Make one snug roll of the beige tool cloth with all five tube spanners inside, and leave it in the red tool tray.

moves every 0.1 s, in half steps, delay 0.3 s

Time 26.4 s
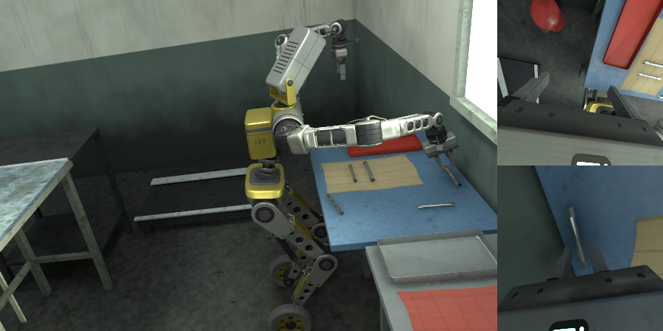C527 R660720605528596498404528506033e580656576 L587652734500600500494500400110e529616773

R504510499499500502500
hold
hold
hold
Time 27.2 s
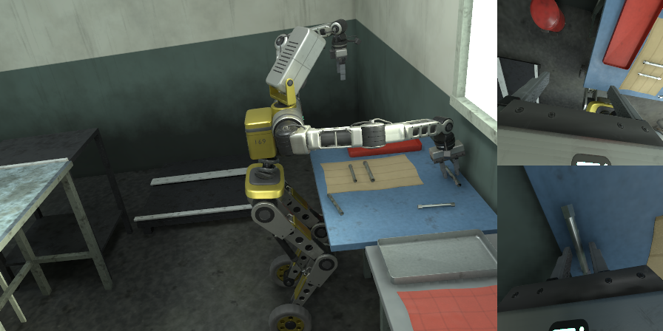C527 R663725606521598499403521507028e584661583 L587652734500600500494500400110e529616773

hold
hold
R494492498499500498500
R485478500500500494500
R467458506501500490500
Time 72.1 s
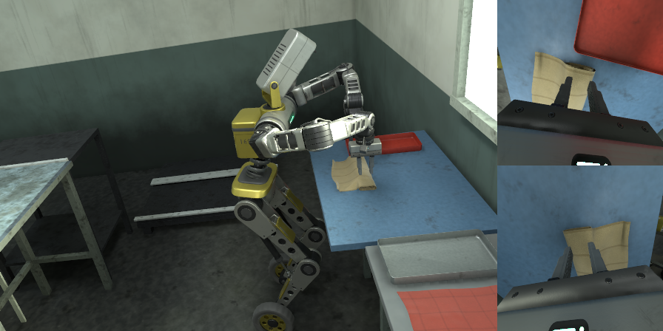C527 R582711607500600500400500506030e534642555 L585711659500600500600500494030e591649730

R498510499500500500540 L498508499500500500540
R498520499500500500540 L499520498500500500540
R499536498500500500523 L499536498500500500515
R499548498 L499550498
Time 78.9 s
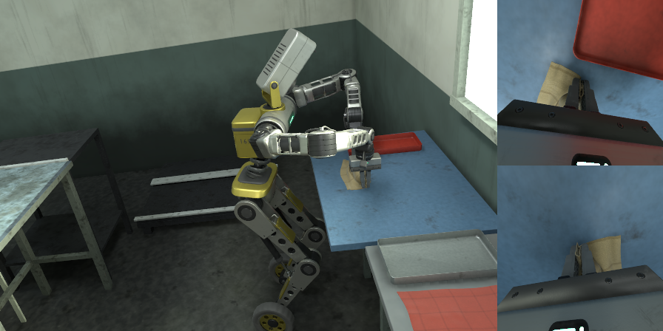C527 R582726607500600500400500505007e537649554 L585726658500600500600500494007e593656728

hold
hold
R500496500 L502496501
R500490500 L502488501
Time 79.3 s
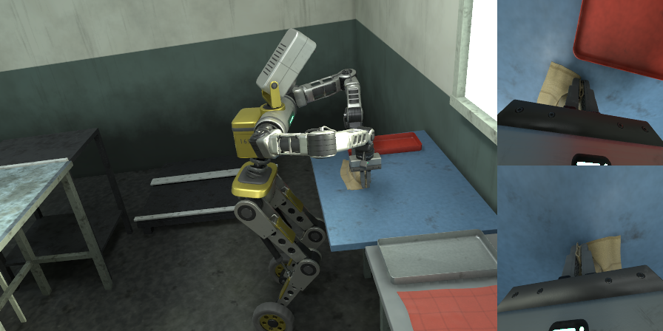C527 R582726607500600500400500505007e537649554 L585726658500600500600500494007e593656728

R500476500 L500476500
R500462500500502500500 L500462500
R499450502500506500500 L508450502500504500500
R500444506500512500500e492468506 L521444506500510500500
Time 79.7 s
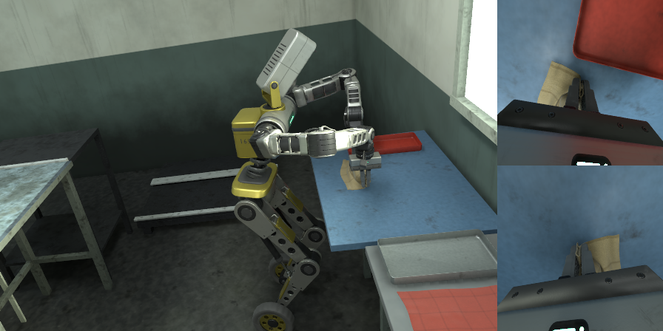C527 R582723607500600500400500505007e536648554 L585723658500600500600500494006e593655729

R499450518500526500500 L547450510500526500500
R499462529500542500500 L575462515500544500500
R501472544500556500500 L597474515500558500500
R502480554500566500500 L609482512500564500500
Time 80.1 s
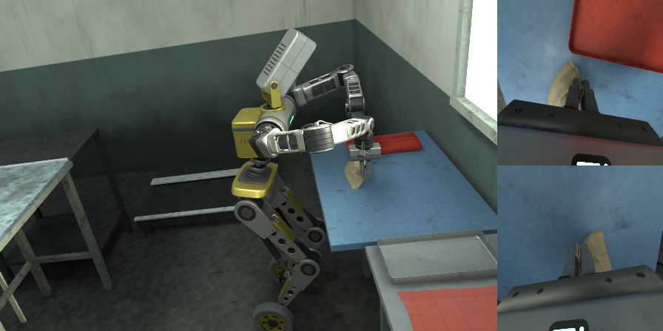C527 R582712609500600500402500520007e535642555 L592711659500600500598500480006e592651731

R506484564500570500500e532472550 L610484506500568500500
R510484571500570500500e534470559 L608486499500570500500
R515484576500570500500e537472565 L603484492501572498500
R518486581502568501500e537476572 L596484488501572498500
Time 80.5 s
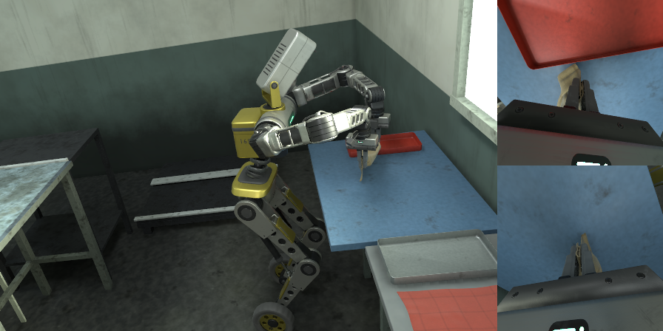C527 R583707622500600500423501563007e540637563 L615707661499600500578501438006e592653731

R522488590502568501500e536478582 L586488487499570498500
R524492599500570500500 L575494491499570498500
R520504615500566500500 L555504504501568498500
R513516623501560498500 L535514517501562498500
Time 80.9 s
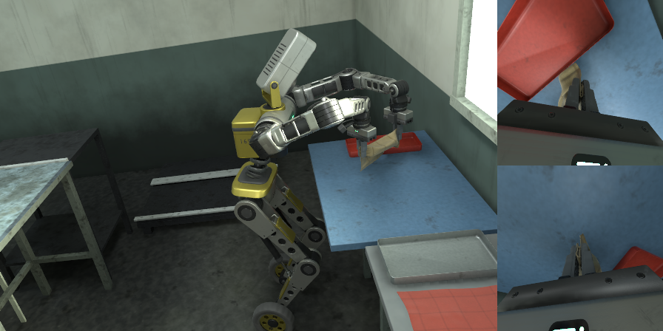C527 R586705637500600500458500591007e548631579 L633705659499600500543500410006e594654719

R508526620502548499500 L518524536500548500500
R506530605502534501500 L510528550498532499500
R506534586502518501500 L506532557499516498500
R505536569 L504534557501506498500
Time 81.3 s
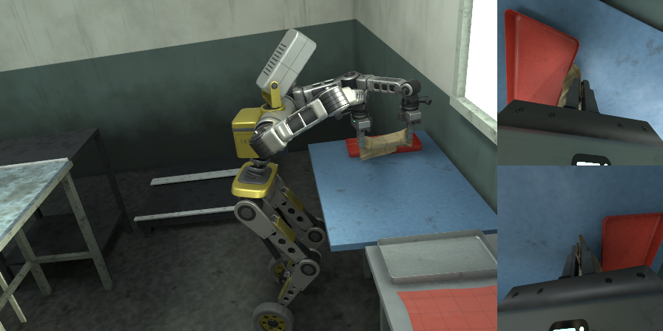C527 R590709665500600500503500600007e556631602 L641709664499600500497500400006e594657717

R502540548 L502538546
R503544530 L503542530
R503542513 L501542513
R500536500 L500534500
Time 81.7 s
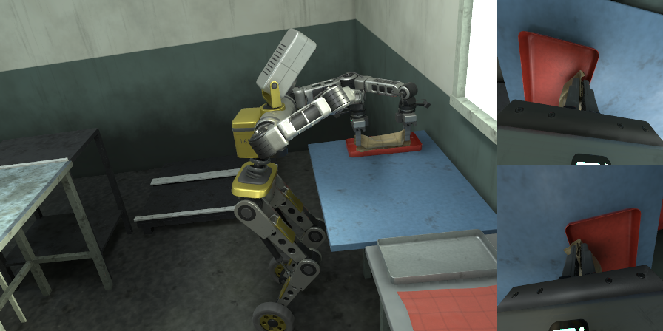C527 R591717678500600500508500600007e559638617 L642717675500600500493500400006e594661728

R498524493 L500522494
R500514494 L500514494
R501508496
L500504500
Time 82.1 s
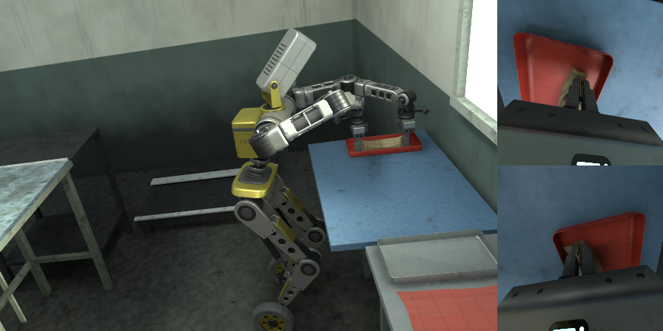C527 R591723679500600500508500600007e560642619 L642723675500600500493500400006e594664729

L500502500
hold
R500500500500500500500
hold
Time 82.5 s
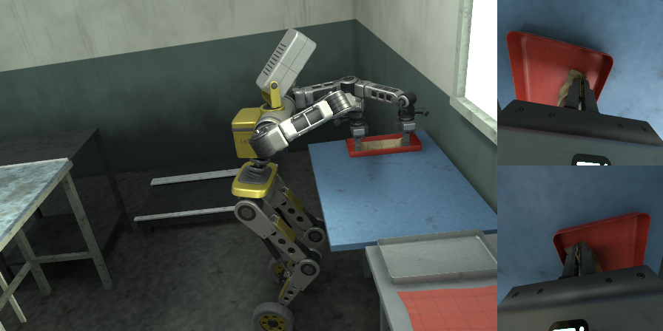C527 R591724679500600501508499600007e561642618 L642724675500600500493500400006e594665728

hold
hold
R500498500
hold
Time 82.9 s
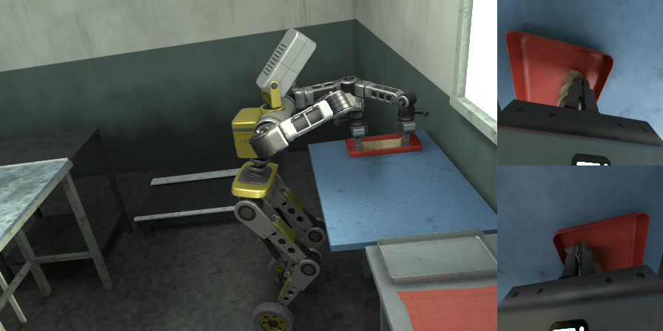C527 R591723679500600501508499600007e561642618 L642724675500600500493500400006e594665728

R500500500
hold
hold
R500498500
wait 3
R500502500500500500523 L500502500500500500524
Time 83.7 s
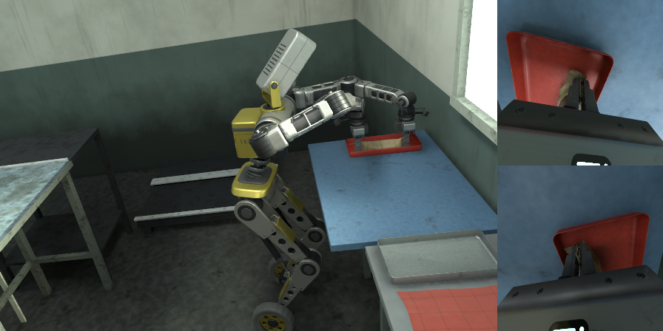C527 R591723679500600501508499600007e560642618 L642724675500600500493500400006e594665728

hold
hold
hold
hold
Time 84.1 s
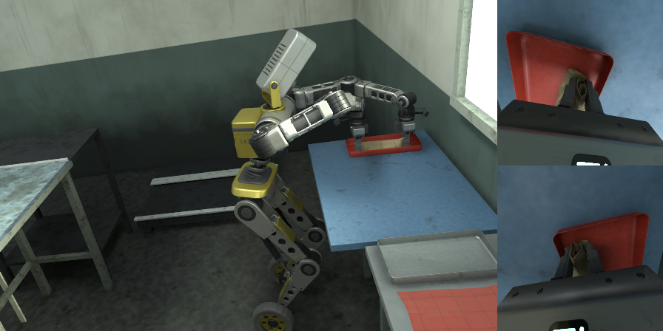C527 R591723679500600501507499600030e561642618 L642724675500600500493500400030e594665728

hold
hold
hold
hold
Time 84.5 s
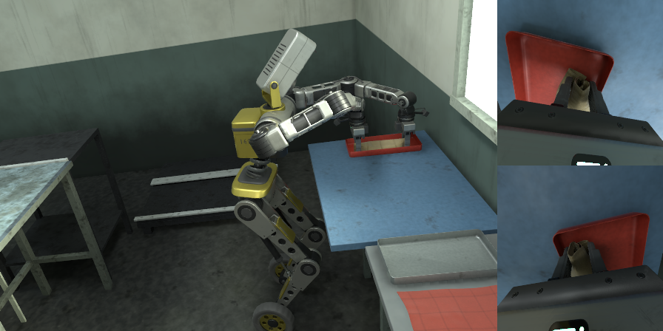C527 R591723679500600501508499600030e561642618 L642724675500600500493500400030e594665728

hold
hold
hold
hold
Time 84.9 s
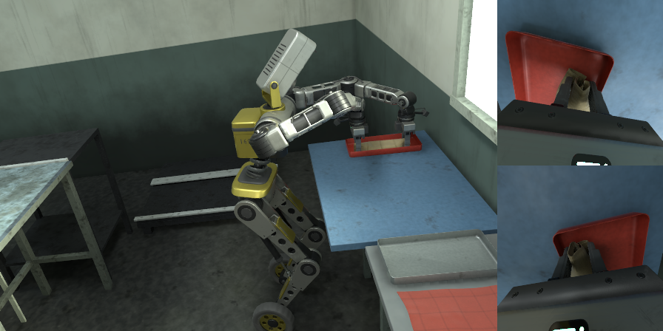C527 R591723679500600501508499600030e561642618 L642724675500600500493500400030e594665728

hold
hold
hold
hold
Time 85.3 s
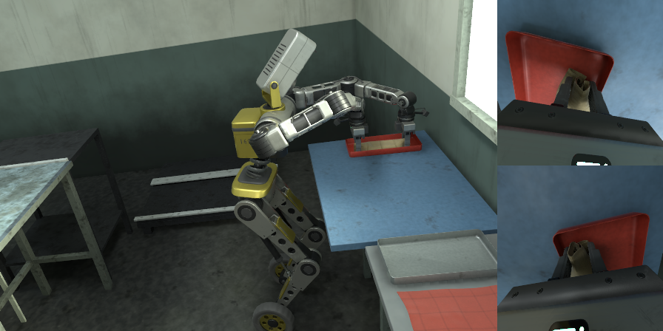C527 R591723679500600501508499600030e561642618 L642724675500600500493500400030e594665728

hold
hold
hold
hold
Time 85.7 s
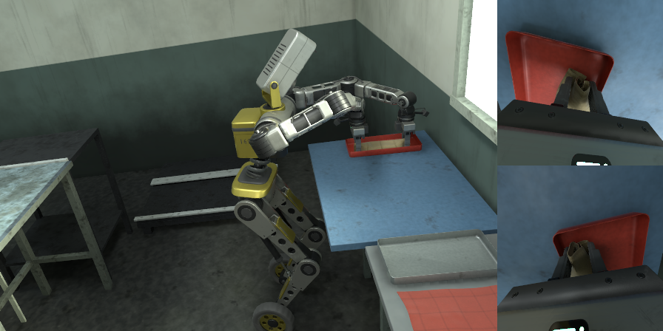C527 R591723679500600501508499600030e561642618 L642724675500600500493500400030e594665728

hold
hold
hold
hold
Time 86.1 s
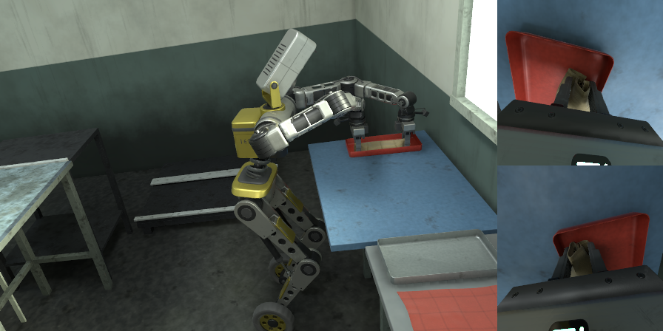C527 R591723679500600501508499600030e561642618 L642724675500600500493500400030e594665728

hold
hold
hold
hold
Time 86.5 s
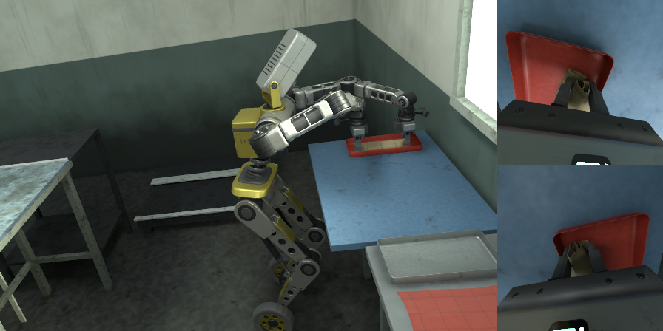C527 R591723679500600501508499600030e561642618 L642724675500600500493500400030e594665728

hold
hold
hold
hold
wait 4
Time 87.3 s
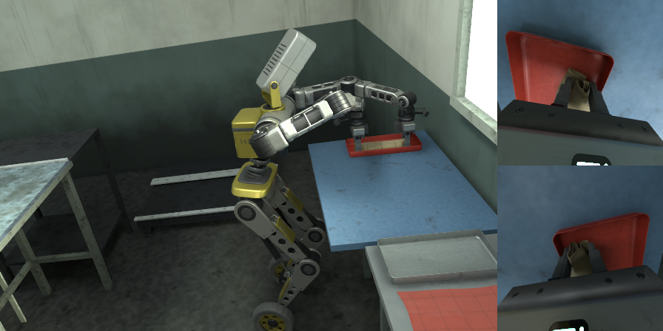C527 R591723679500600501508499600030e561642618 L642724675500600500493500400030e594665728

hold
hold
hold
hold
